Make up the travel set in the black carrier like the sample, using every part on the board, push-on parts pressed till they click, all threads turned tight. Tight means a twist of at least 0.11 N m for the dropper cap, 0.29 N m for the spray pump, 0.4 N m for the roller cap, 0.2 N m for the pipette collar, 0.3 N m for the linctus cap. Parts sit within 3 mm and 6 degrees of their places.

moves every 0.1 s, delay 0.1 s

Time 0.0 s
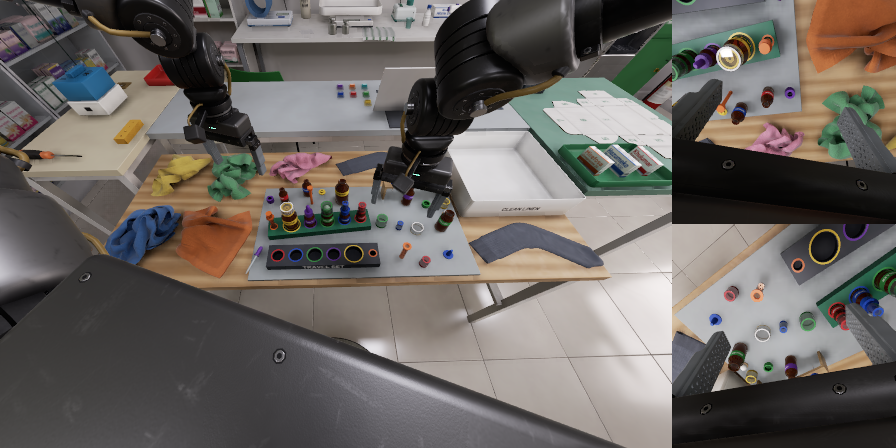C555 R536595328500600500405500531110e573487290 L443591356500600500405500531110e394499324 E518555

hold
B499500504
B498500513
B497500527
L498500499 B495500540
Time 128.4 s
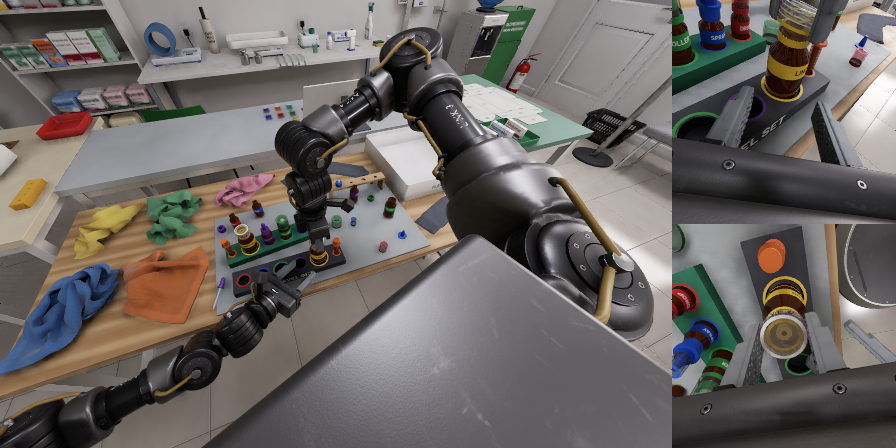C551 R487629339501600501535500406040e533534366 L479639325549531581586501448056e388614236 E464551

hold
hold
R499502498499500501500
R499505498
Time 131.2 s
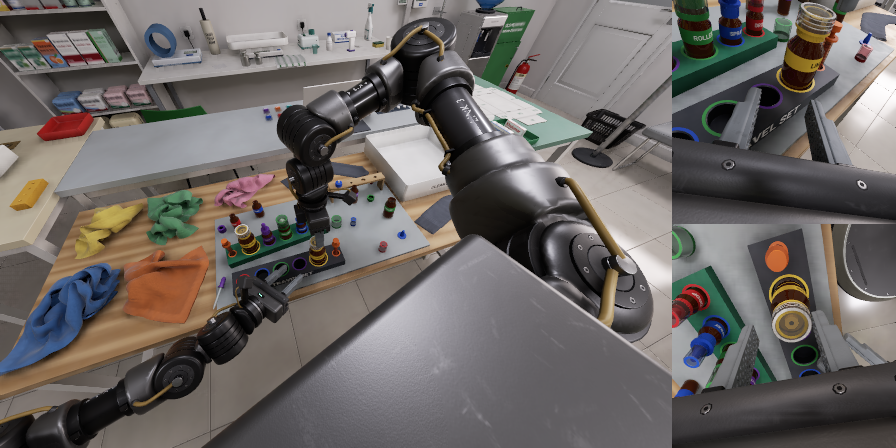C551 R488623342500600500528500404052e538530367 L470639322549531581586501448043e382611231 E464551

R523505551500534501500 L490500497
R525506554500536500500
R526506556500537500500 L500500500
R525506556500537500500
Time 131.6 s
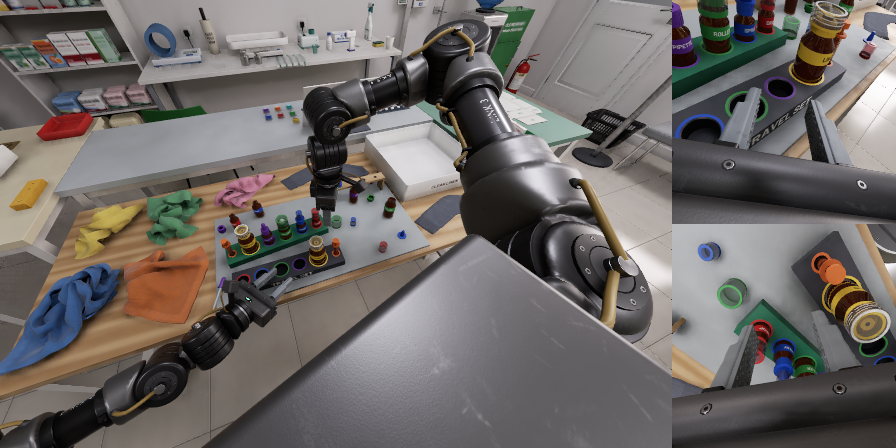C551 R498624364500600499477499403052e555533368 L465639320549531581586501448043e378609227 E464551

R525506557500538500500
R525505557500538500500e512507500
R525505556500537500500e507506500
R524505554500536500500e500507501
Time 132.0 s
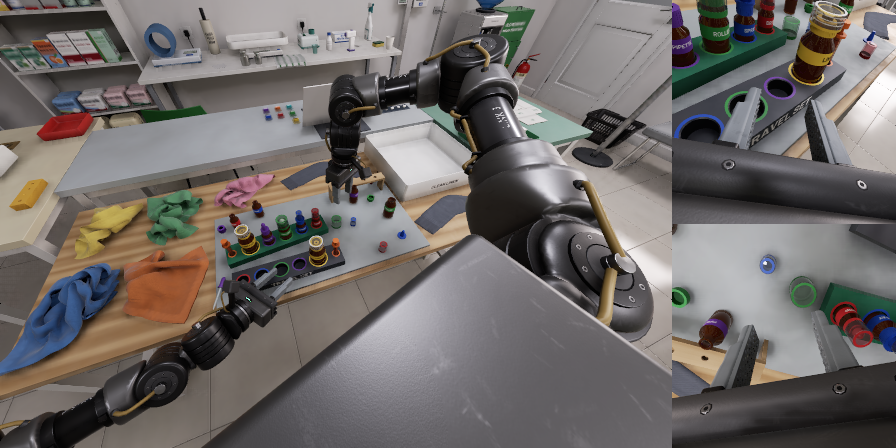C551 R508626387499600498430498429052e562537368 L465639320549531581586501448043e378609227 E464551

R520508546500532500500
R515510537501527500500
R508516522501515499500
R503518511
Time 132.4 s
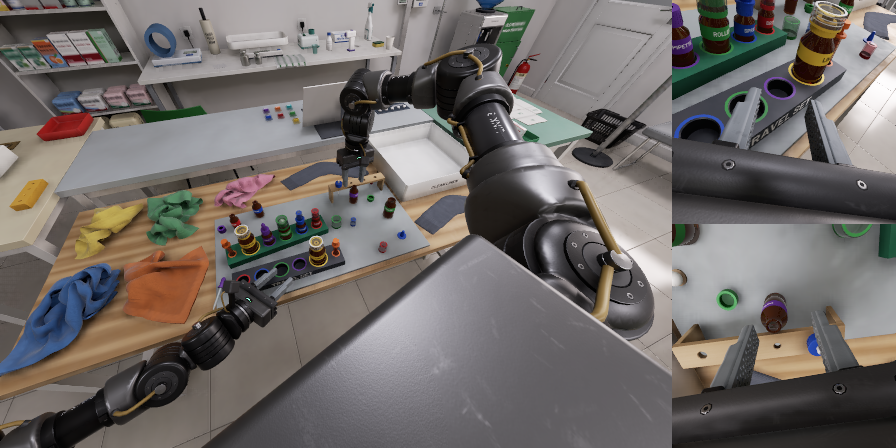C551 R516629404499600498408498461052e561540368 L465639320549531581586501448043e378609227 E464551

R500513503
hold
hold
hold
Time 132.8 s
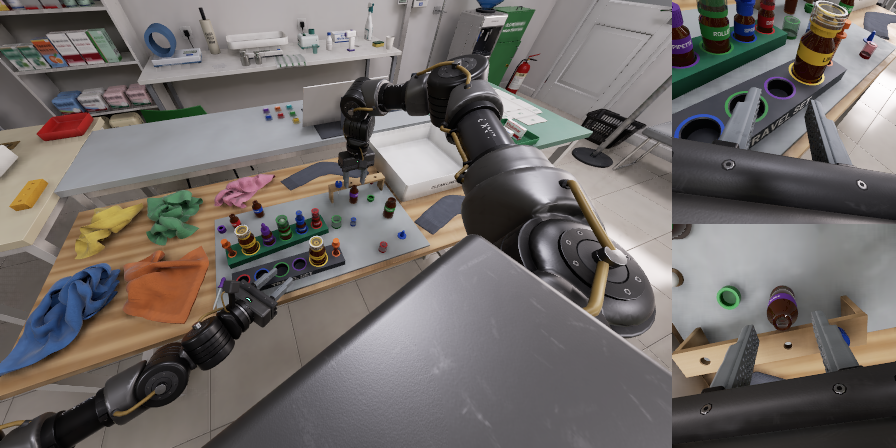C551 R516634407499600499406499465052e559543369 L465639320549531581586501448043e378609227 E464551

hold
R500508500
R501517500
R501523500
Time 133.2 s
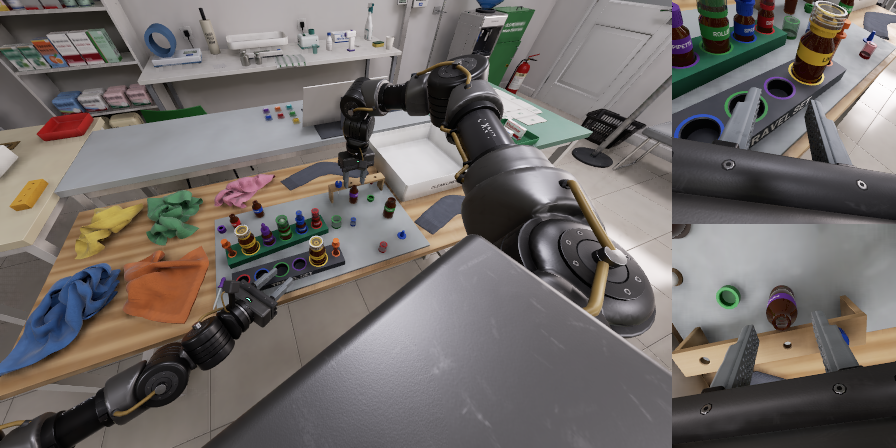C551 R516635407499600499406499465052e559544369 L465639320549531581586501448043e378609227 E464551

R500523500501501500500
R500522499
R500518499501500500500
R501511500
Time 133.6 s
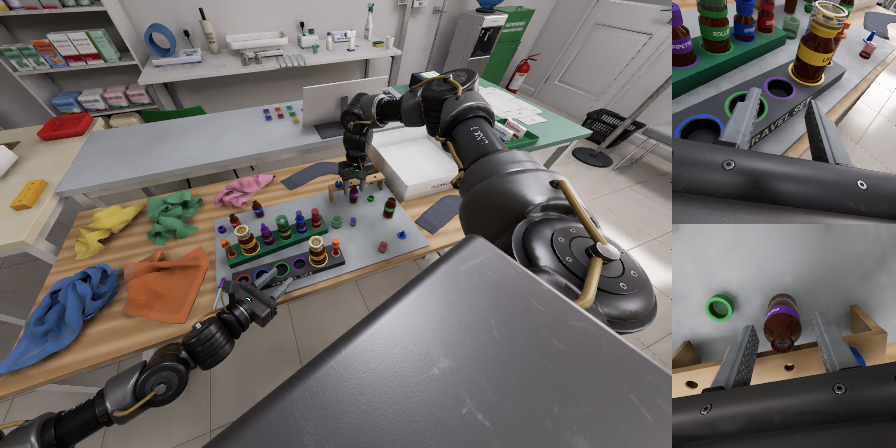C551 R517645407500600500406499466052e557550369 L465639320549531581586501448043e378609227 E464551

R500504500
hold
R500500500500500500474
hold
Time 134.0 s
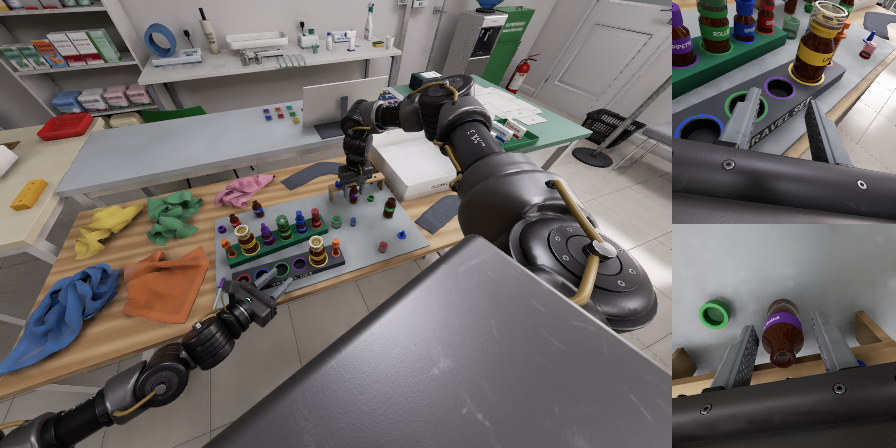C551 R517647407499600500406499465052e557551369 L465639320549531581586501448043e378609227 E464551

hold
hold
R500500499
hold
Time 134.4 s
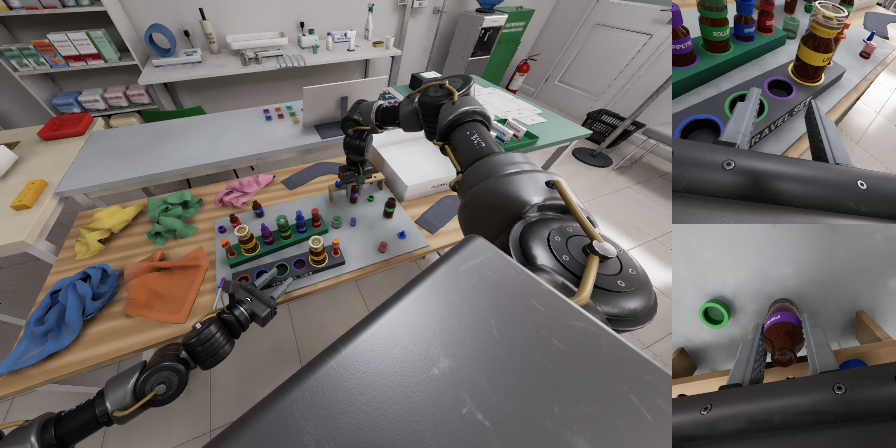C551 R517647407499600500406499465033e557551369 L465639320549531581586501448043e378609227 E464551

R500500500500500500492
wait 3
R501487498e503487499
R501471497e507478499
R501453497
